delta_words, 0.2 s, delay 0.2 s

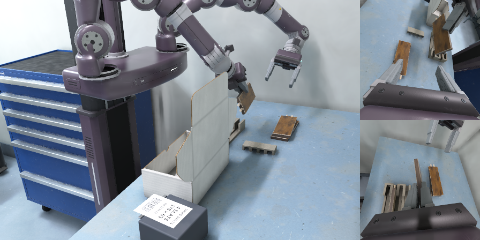R 208 393 1169, 53 69 50, 85 -39 -36, 11. L 370 401 1281, -46 67 -58, -86 -19 47, 85. Base. Camera 571, -2 40 92, 100 5 0

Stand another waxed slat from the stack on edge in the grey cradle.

R left 99 down 17 away 7 tipaway 8 cw 8 tipleft 20 close 11 L right 24 down 72 near 46 tipnear 4 cw 4 tipright 11 B500500500
